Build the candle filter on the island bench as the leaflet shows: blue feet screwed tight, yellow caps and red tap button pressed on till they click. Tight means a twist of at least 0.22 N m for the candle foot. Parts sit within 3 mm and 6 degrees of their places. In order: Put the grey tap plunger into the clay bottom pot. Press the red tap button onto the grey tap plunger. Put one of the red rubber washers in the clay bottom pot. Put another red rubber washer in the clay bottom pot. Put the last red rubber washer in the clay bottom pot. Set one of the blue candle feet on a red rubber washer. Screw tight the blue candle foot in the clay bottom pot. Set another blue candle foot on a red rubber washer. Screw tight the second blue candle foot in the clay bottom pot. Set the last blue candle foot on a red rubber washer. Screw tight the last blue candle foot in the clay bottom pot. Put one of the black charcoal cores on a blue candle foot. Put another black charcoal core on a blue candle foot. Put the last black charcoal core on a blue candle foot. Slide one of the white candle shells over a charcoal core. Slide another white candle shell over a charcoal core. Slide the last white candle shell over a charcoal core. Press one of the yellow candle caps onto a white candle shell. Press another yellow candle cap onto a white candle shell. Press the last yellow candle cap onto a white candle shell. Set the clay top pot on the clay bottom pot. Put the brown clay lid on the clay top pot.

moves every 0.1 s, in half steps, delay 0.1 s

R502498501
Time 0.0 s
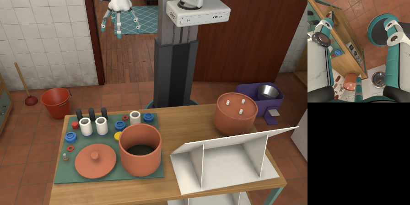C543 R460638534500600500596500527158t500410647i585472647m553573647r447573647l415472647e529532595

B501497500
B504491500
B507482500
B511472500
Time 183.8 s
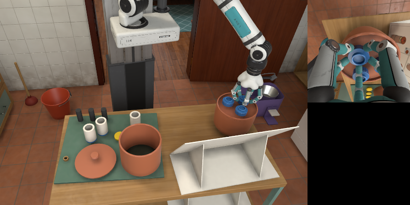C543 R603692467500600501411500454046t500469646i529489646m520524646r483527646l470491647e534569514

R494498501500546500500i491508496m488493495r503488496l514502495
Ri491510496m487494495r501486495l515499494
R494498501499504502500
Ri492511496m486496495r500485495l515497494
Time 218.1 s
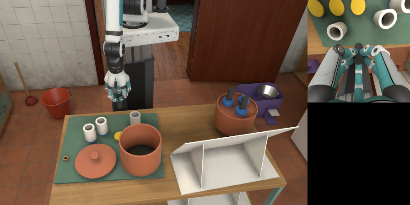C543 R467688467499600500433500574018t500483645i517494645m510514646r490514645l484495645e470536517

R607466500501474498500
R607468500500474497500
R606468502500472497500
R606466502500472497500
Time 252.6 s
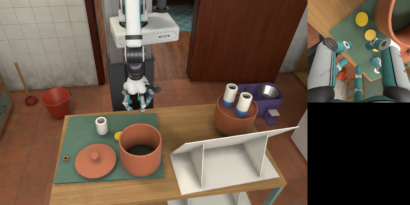C543 R475690452501600500400501493059t500463647i536489646m522531646r478530647l465489647e473542508

R397532488499526502500
R399530489499526502500
R401530490499526502500
R402530489499524502500
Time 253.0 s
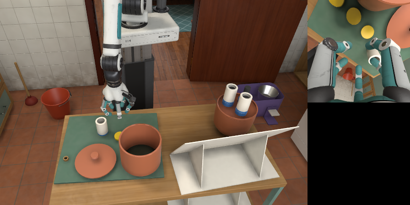C543 R451698450501600500401501515059t500463647i536489646m522531646r478530647l465489647e462547502

R413526490500522503500
R429520493500518503500
R460512496499510502500
hold
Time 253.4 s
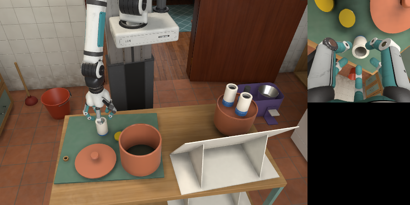C543 R438702448501600500403501525059t500463647i536489646m522531646r478530647l465489647e454552498

hold
hold
hold
hold
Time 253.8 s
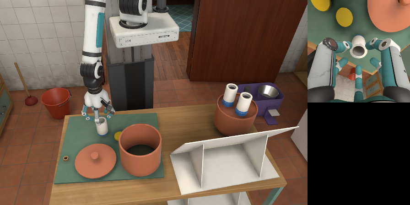C543 R438702448500600500403500525059t500463647i536489646m522531646r478530647l465489647e454552498

hold
R503500502
hold
hold
hold
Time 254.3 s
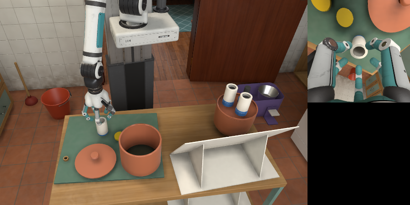C543 R439702448500600500403500525059t500463647i536489646m522531646r478530647l465489647e454552498

R499520502
R499540502
R499542502
R499528502
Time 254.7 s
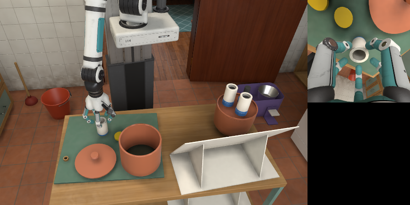C543 R439709448500600500403500525059t500463647i536489646m522531646r478530647l465489647e453556494

R500514503
hold
hold
hold
Rt500504500i497500500m498497500r502497500l503501500
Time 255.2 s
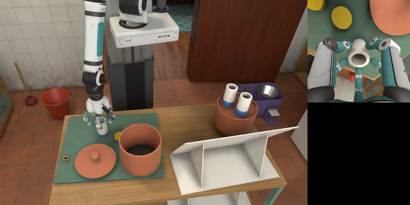C543 R439711448500600500403500525059t500463647i536489646m522531646r478530647l465489647e453557493

Rt500505500i496501500m497496500r503496500l505501500
Rt500505500r503495500l505501500
Rt500505500i496501500m497496500r503495500l505501500
Rt500505500i496501500m497496500r503495500l505502500
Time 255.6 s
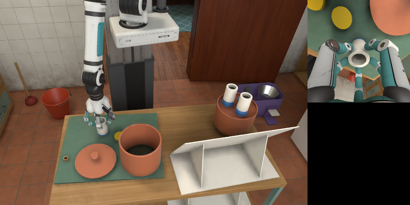C543 R439711448500600500403500525048t500469647i532490646m519527646r481526647l470490647e453557493

Rt500505500i496501500m497496500r501499499l505502500
Rt500501500i500501500m500499500r502498499l501501500
Rt500514493i483506492m489485491r513483490l519506491
Rt500526485i467511479m479471478r522469477l535511477
Rt500534477i457514467m473463465r527461464l544514465
Rt500533478m474463466r527462465l542514466
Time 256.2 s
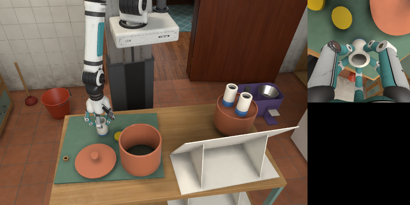C543 R439711448500600500403500525042t500473646i528491645m517525645r483524646l473491646e453557493

Rt500532479i459513469m474463467
R500492503i460513470l541515467
R500482503
R499470502
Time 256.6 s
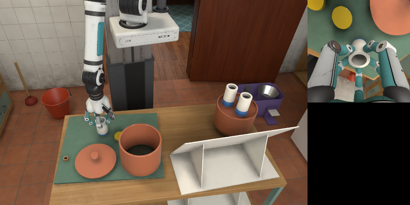C543 R439709448500600500403500525042t500473645i528491645m517525645r483524646l473491646e453556494

R499460502
R499464502
hold
hold
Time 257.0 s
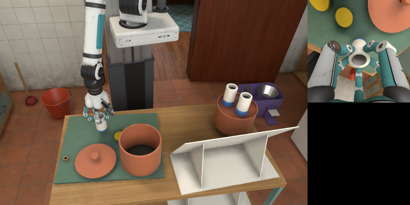C543 R439703448500600500403500525042t500473645i528491645m517525645r483524646l473491646e454552497

R502498501
hold
R518490506
R548478510500498500500
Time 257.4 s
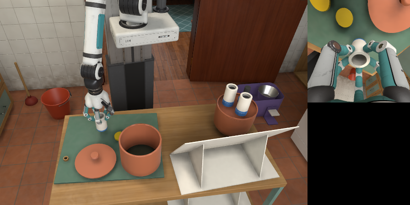C543 R441702448500600500403500525042t500473645i528491645m517525645r483524646l473491646e455552498

R578468511500496500500
R595462512500494500500i460514470m475462467r526461466l541516467
R601458514500494500500
R603458515501494498500
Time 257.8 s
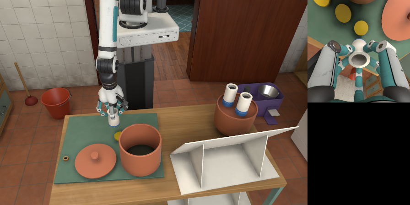C543 R462694451499600500402500521042t500473645i528491645m517525645r483524646l473491646e466545503

R603458515501494498500
R603458515
R603458515501496498500
R601458514501494498500
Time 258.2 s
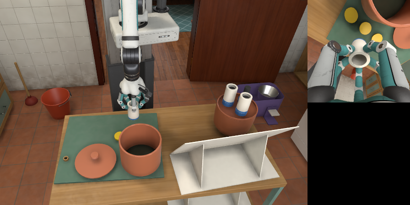C543 R484685453499600500401499517042t500473645i528491645m517525645r483524646l473491646e476540511

R601458514501494498500
R601458514501494498500
R603458512500494497500
R603458512498494499500
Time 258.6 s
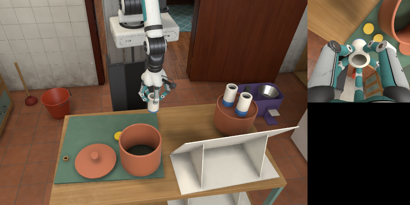C543 R504678456500600500401499513042t500473645i528491645m517525645r483524646l473491646e484537518

R601458514
R601458514501496498500
R600456512501494498500
R600456512501494498500
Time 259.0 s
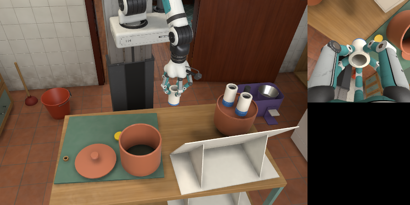C543 R526669458499600500400499510042t500473645i528491645m517525645r483524646l473491646e491536523

R601458514501494498500
R601458514501494498500
R600458512501494498500
R598458514500494497500
